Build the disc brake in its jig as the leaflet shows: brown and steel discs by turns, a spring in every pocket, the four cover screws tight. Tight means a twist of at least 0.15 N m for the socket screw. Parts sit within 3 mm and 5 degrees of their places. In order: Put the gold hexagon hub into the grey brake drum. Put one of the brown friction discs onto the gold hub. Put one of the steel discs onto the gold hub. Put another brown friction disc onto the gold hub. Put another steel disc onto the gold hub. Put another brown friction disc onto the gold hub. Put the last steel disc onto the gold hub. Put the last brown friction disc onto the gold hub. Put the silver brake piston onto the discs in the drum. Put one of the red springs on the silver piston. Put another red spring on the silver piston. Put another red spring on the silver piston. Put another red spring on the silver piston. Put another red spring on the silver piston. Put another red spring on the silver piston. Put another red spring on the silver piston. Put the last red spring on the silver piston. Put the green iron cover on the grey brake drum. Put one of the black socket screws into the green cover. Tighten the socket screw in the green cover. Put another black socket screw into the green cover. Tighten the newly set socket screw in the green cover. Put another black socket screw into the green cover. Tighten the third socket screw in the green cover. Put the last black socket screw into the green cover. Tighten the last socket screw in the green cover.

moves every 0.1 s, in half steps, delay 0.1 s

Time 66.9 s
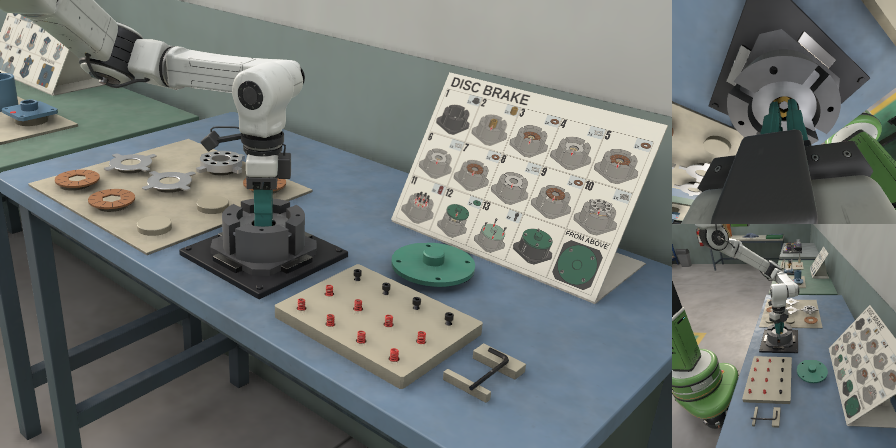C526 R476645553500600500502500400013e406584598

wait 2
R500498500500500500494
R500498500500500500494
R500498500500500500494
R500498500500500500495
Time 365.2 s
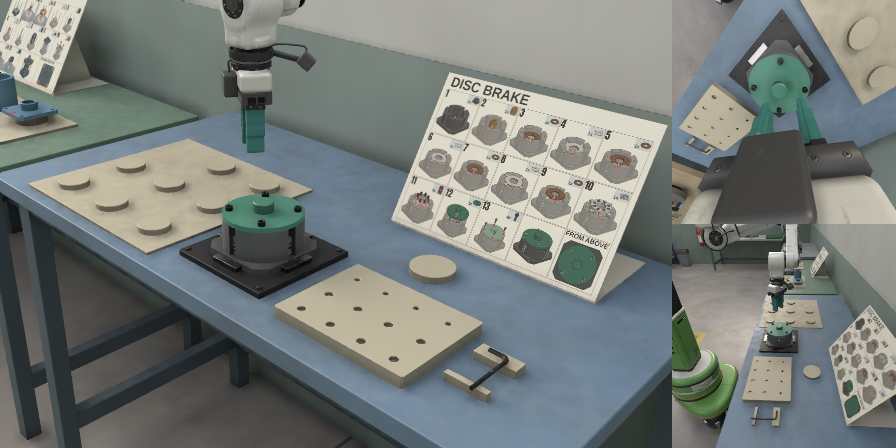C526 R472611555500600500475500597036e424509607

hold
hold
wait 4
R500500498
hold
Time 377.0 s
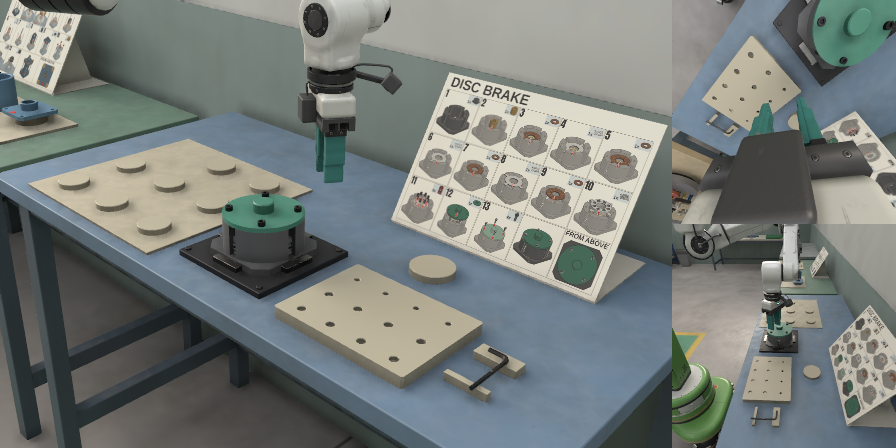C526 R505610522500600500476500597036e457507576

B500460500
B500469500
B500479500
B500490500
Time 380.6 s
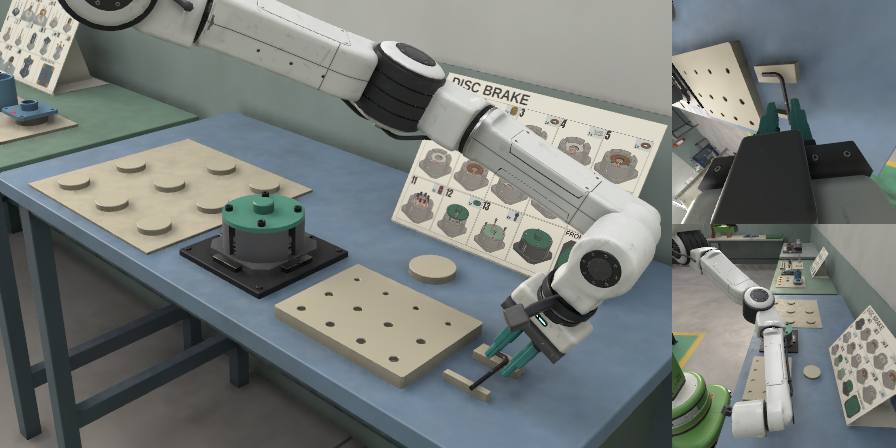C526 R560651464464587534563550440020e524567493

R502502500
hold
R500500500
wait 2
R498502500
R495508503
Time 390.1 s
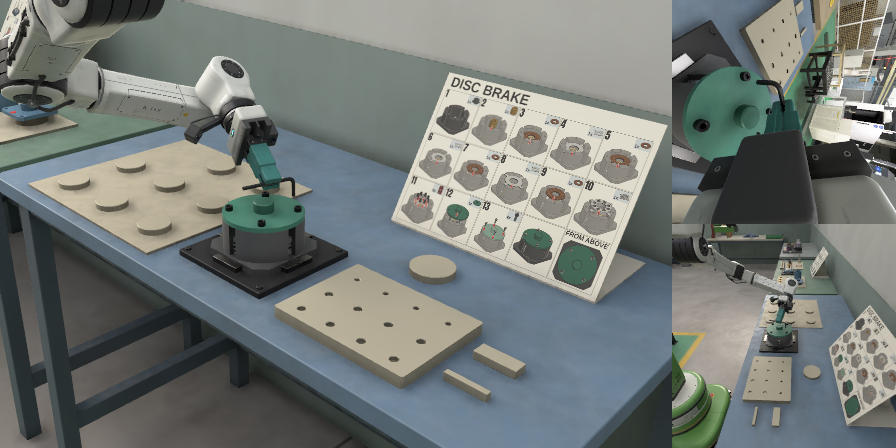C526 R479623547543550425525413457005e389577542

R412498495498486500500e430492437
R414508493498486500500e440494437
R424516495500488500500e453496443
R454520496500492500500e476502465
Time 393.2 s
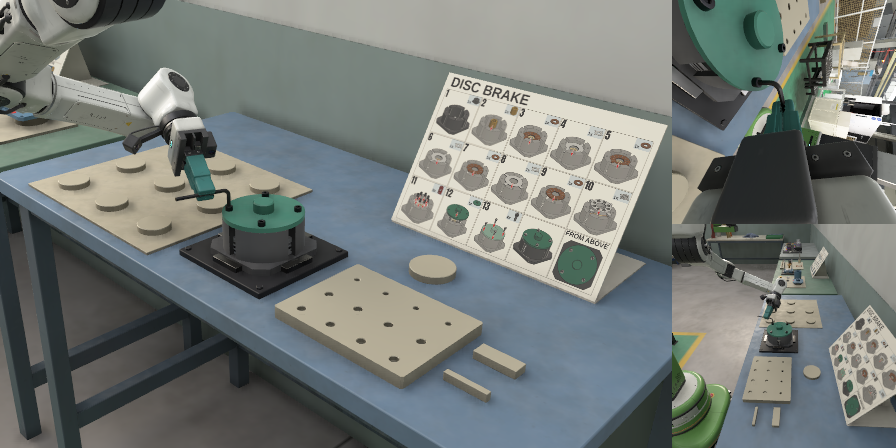C526 R453630547537549421523413457005e379575535

R499500506502512498500
R499500504
R499500504
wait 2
R502500500502494498500
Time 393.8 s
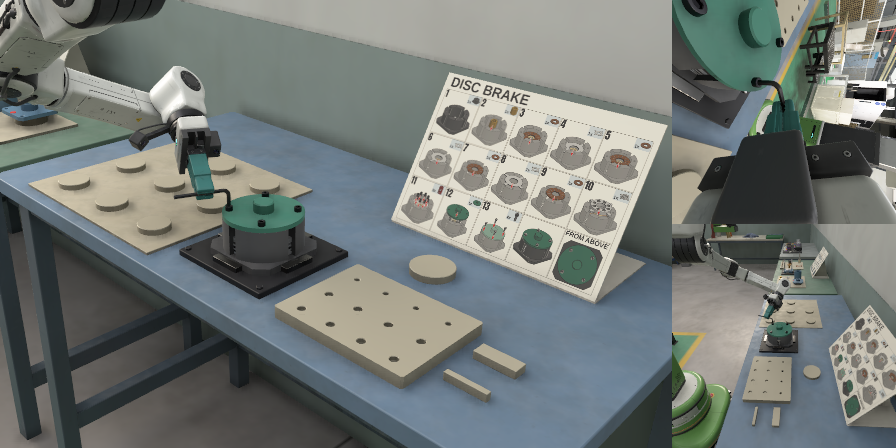C526 R453630548530549418519413455005e382573539

R503500496502486498500
R503500496500484500500
R503498496500486500500
R502496498500490500500
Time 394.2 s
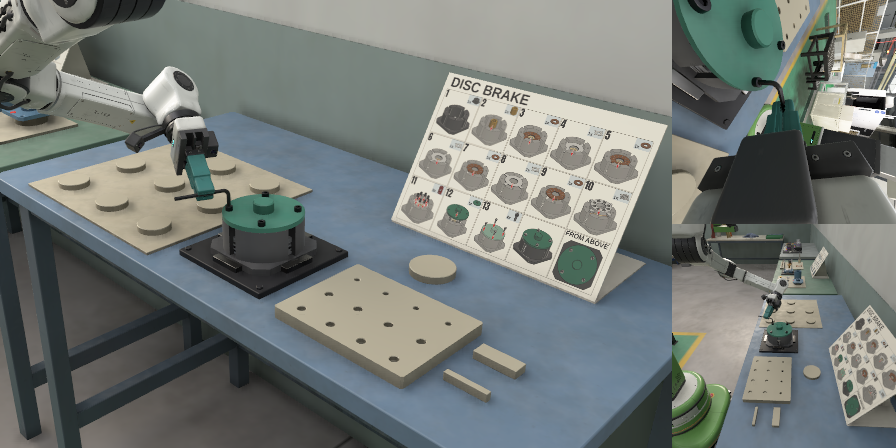C526 R453630547536549421522413456005e379575536

R502494498
R502490500
R502486500
R503476496
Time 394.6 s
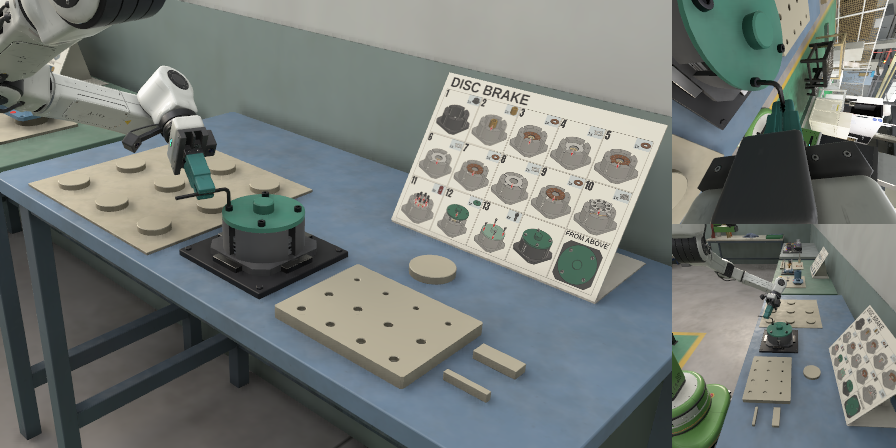C526 R453629547539549422524413457005e378575534

R510468490
R530470469500496500500e489494492
R552482448500494500500e492506486
R562496438500494500500e499522482
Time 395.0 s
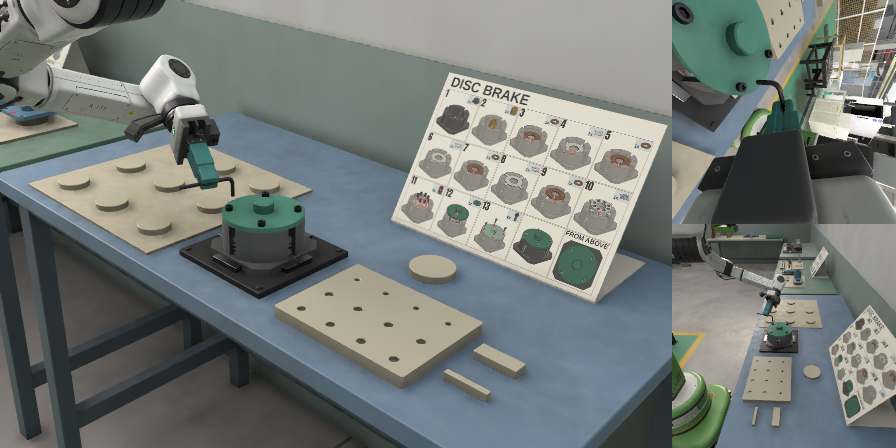C526 R456623544540550423524413457005e376573533

R559510441498494500500e505530483
R537520460498494498500e506524487
R517522483e504516490
R505518497e505512495
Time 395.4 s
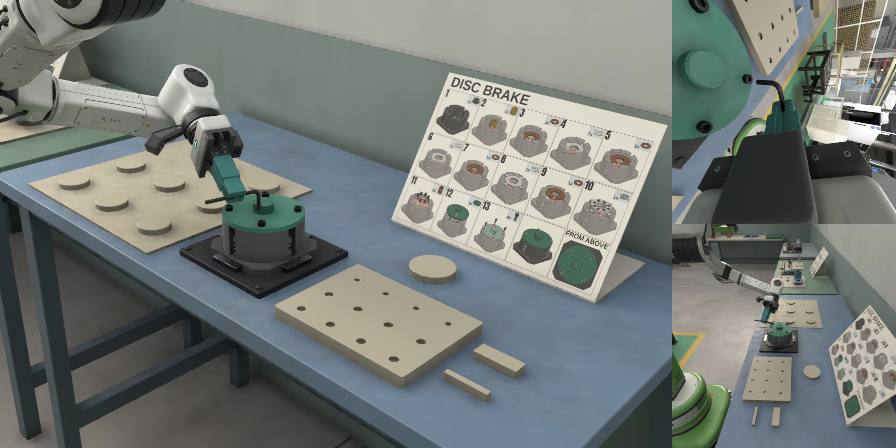C526 R467625533543549424526413458005e377578530

R500510500
hold
R500502500
hold
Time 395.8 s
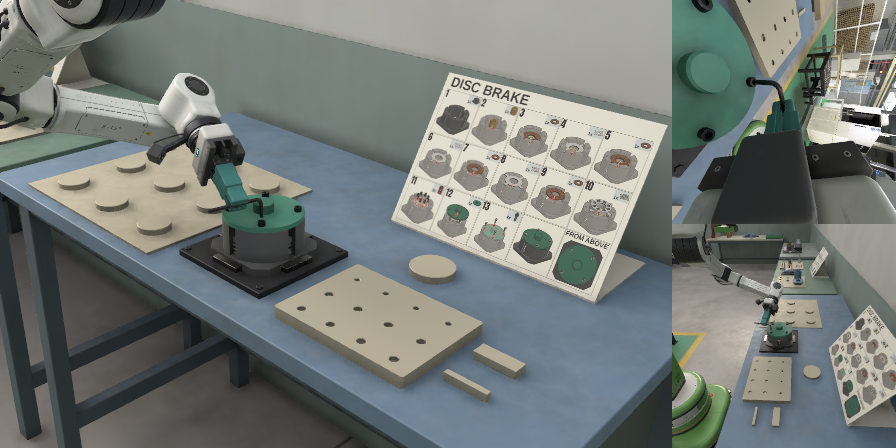C526 R468627532544549424526413459005e377580529

hold
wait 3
R500502500500502502500
R500506498
R500508498
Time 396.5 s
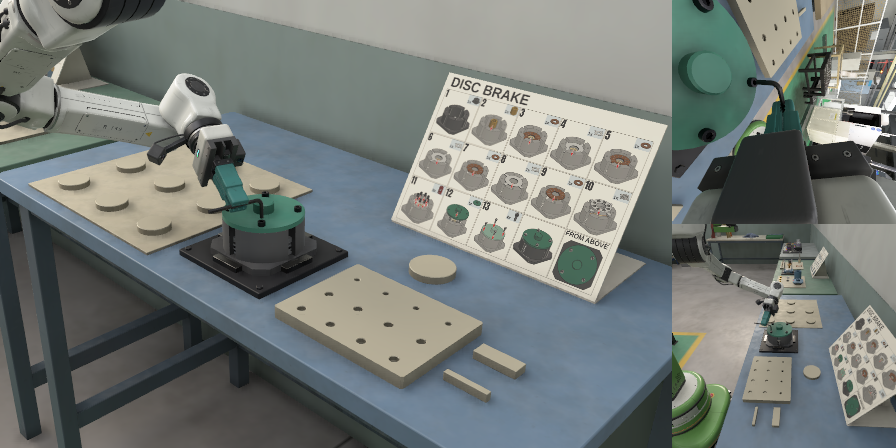C526 R468628532543549424526413458005e378580530

R500506500
R500504500
R500504500
hold
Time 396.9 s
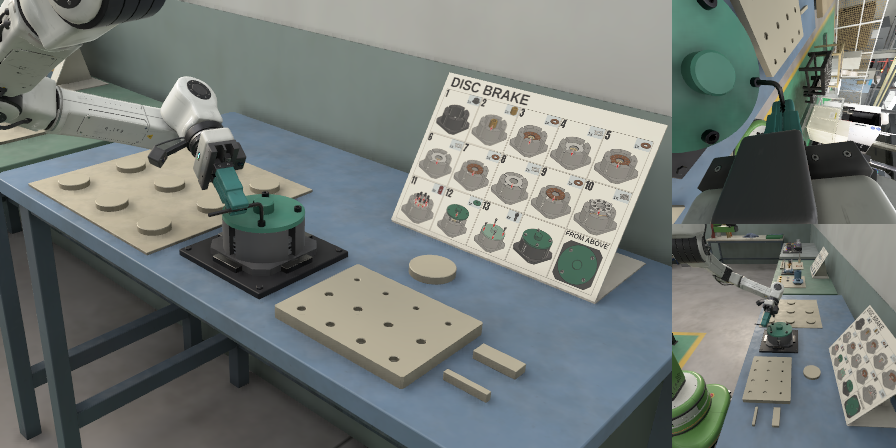C526 R468629532543549424526413458005e378580530

hold
hold
R498500500500506500500
R497500504500512500500
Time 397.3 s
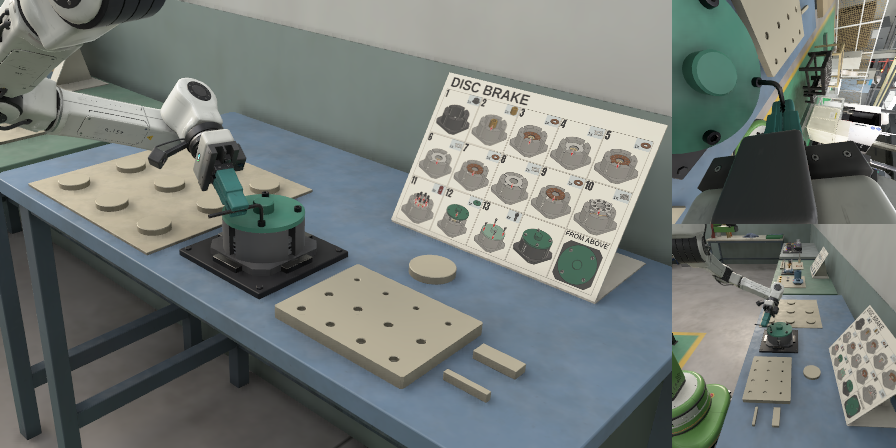C526 R468630532543549424526413458005e378580530

R497500506500518500500
R497500506500522500500
R497500508500524500500
R497500508500524500500
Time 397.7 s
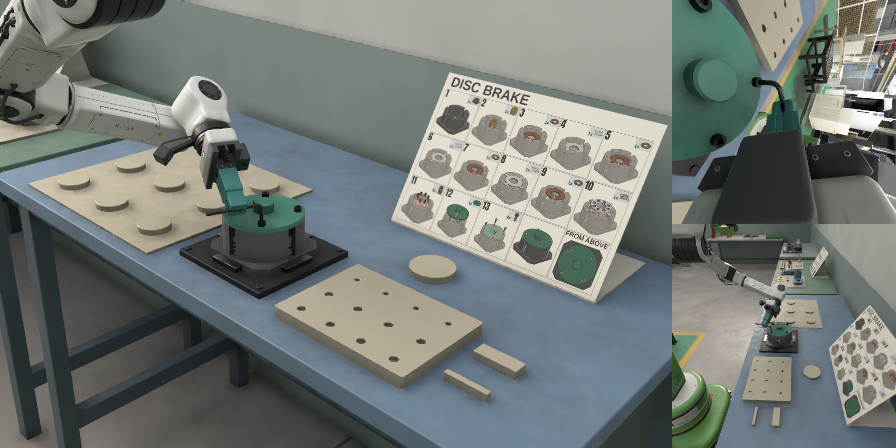C526 R467630533533549419521413456005e382579535

R496500510500522498500
R496500510502520498500
R497500508502514498500
hold
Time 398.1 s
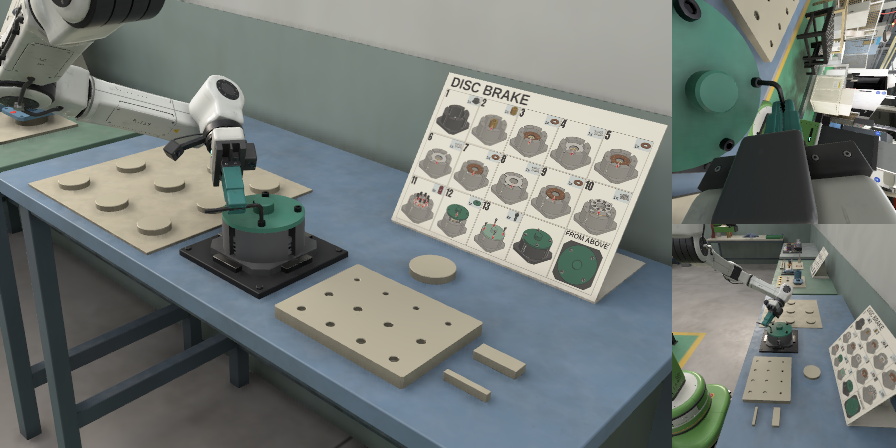C526 R467630534521548415515413454005e388578541

hold
R500500500502494498500
R501500496502486498500e480500484
R503500496502484498500
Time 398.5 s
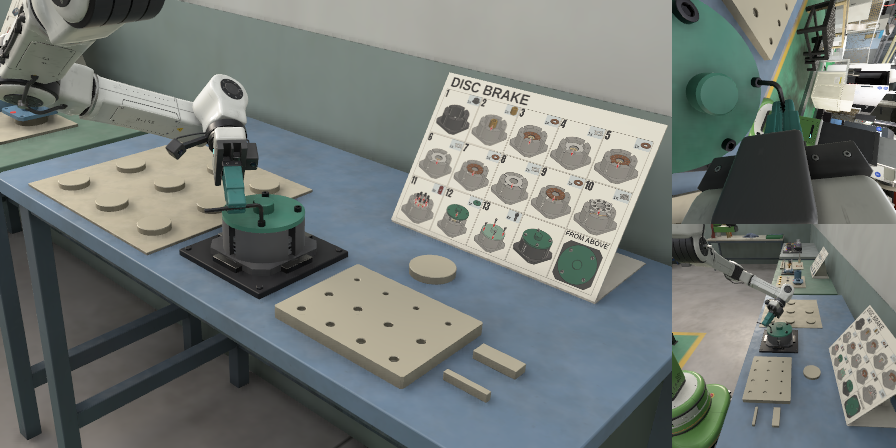C526 R467630535520549415514413453005e388578541

R503498496500486500500
R502496498500490500500
R500492500
R500490500
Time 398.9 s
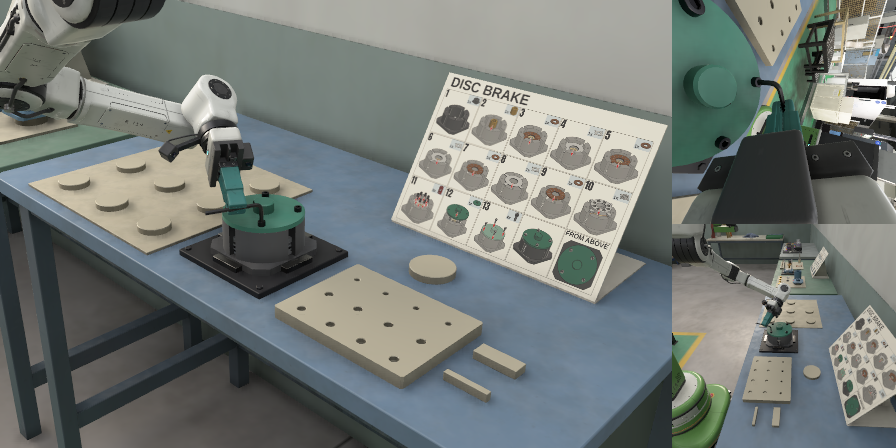C526 R467629534528549417519413455005e384578538

R500486502
R501474508500496500500
R502464523500492500500
R503470555500480500500
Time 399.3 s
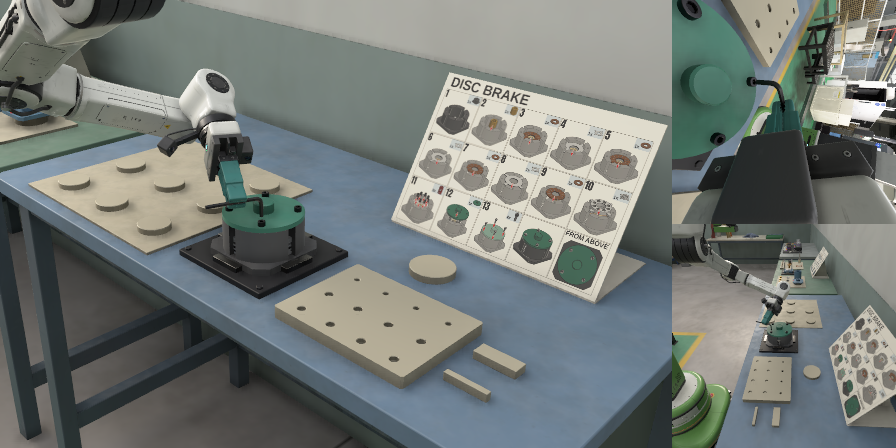C526 R467626535529549418519413455005e383577538

R505484588498468500500e497490504
R504498602498462500500e503496505
R505508596500464500500e507502505
R505520566502474500500
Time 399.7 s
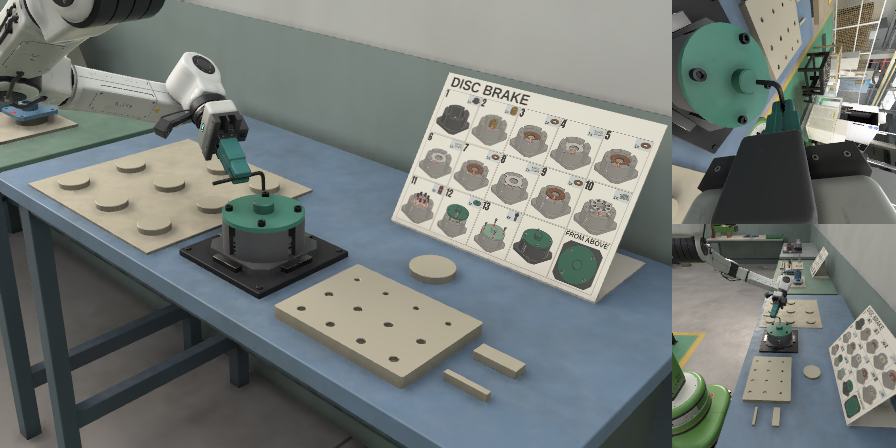C526 R468622551545548425528413460005e383575539

R504528533502486500500
R502524511
R502512502
R500504500
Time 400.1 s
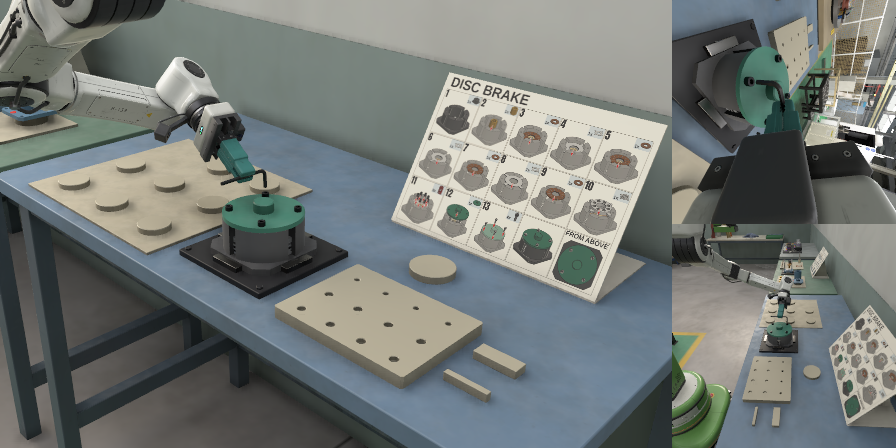C526 R469627560554549432532413463005e385577539

hold
hold
hold
R500500500
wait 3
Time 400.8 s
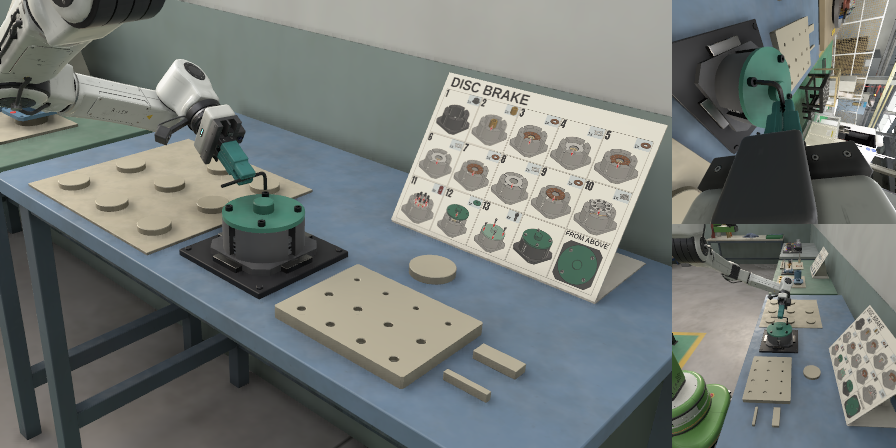C526 R469627560554549432533413463005e385577539

R500502500498502500500
R500506500498504502500
R500508500498504502500
R498506500
R500506500
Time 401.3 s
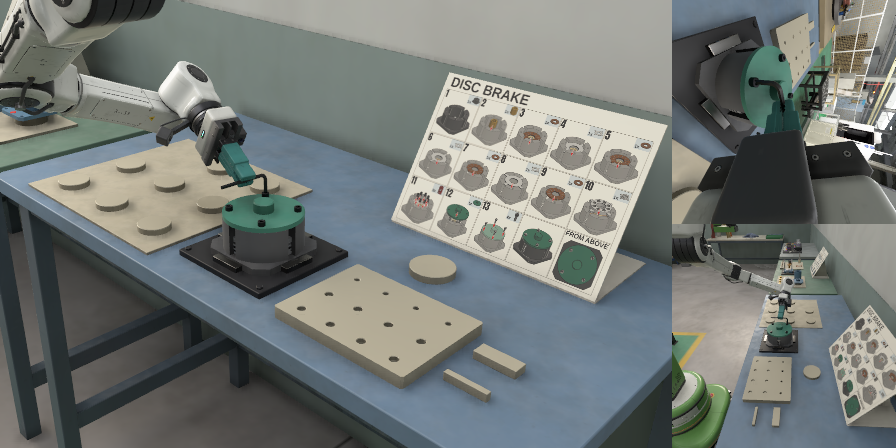C526 R469629560552549430532413464005e387578540

R500506498
hold
R500500500
hold
